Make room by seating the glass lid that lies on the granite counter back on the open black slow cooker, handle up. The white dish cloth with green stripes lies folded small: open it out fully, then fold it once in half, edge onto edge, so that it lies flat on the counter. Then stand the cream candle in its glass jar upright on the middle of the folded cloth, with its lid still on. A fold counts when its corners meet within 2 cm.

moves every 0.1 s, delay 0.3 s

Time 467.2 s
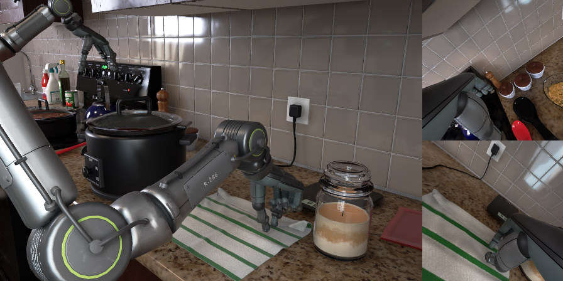C515 R533594436503600503573496568003t518541648i519572649m508552588r489548579l475547571e460559352 L392521607500600500427500432114t518513647i525376648m505376649r485375645l467377622e308512557

R507500505t500481498i500512500
R506499505t501481498i500511500
R506499505t501483499i500512500
R506499505501500499500t500486499i500511500
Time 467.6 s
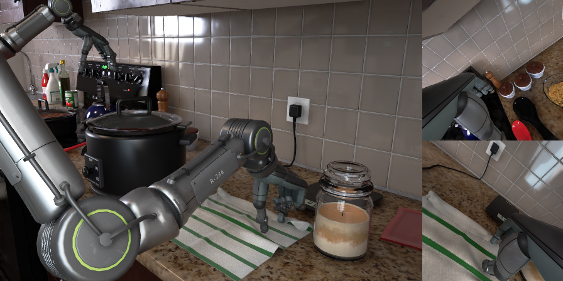C515 R536594438502600502573497568029t518522648i518585649m508552588r489548579l475547571e462558355 L392521607500600500427500432114t518513647i525376648m505376649r485375645l467377622e308512557

R506499505t500498501i500511500
R506499505t499501502i500510500
R506499505t500500502i500510500
R506499505t500497501i500507500
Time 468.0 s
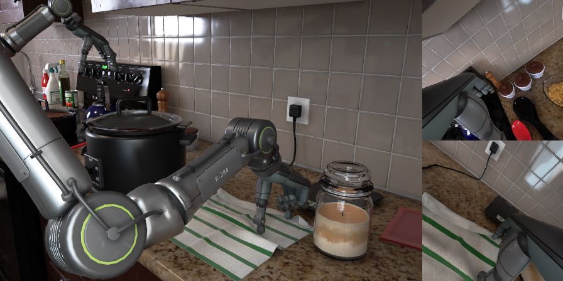C515 R538594440502600503573497568058t519500646i518600649m508552588r489548579l475547571e463557357 L392521607500600500427500432114t518513647i525376648m505376649r485375645l467377622e308512557

R506499504
R504499503
hold
Rt499501501
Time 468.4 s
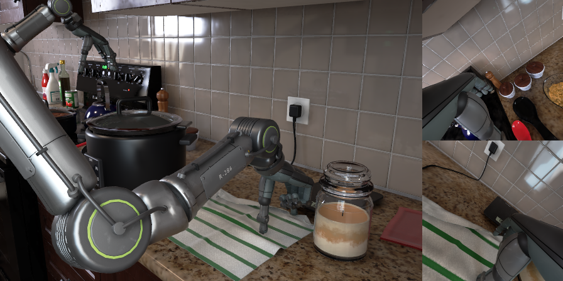C515 R540594442502600503573496568067t518498648i518613649m508552588r489548579l475547571e465556359 L392521607500600500427500432114t518513647i525376648m505376649r485375645l467377622e308512557

hold
hold
R500500499t500501500
hold
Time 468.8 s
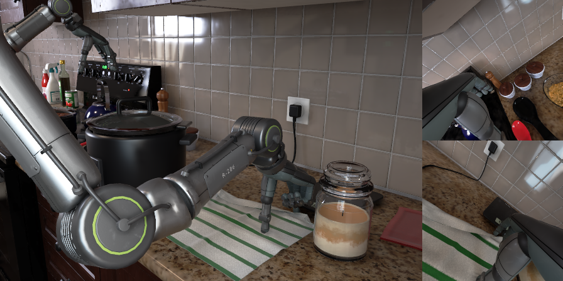C515 R541593443502600503573496568069t518496648i518614649m508552588r489548579l475547571e466556360 L392521607500600500427500432114t518513647i525376648m505376649r485375645l467377622e308512557

Rt500501499
R500498499
R500489499t500502500
R500479499
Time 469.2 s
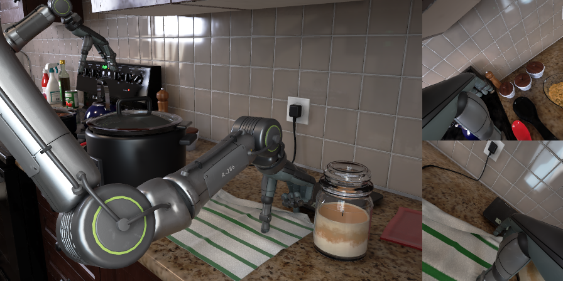C515 R541593443502600503573496568068t518497648i518614649m508552588r489548579l475547571e466556360 L392521607500600500427500432114t518513647i525376648m505376649r485375645l467377622e308512557

R500480499t500501500
Rt500499500
R499494499
hold
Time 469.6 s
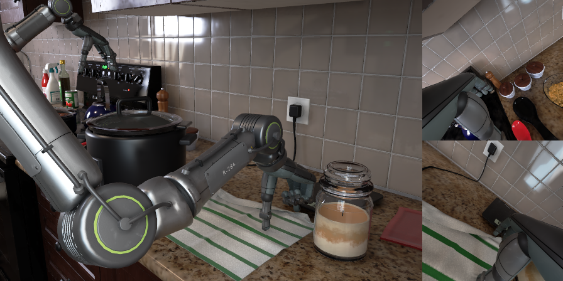C515 R541591443503600503573496568067t518498648i518614649m508552588r489548579l475547571e466555360 L392521607500600500427500432114t518513647i525376648m505376649r485375645l467377622e308512557

R500498499
hold
hold
hold
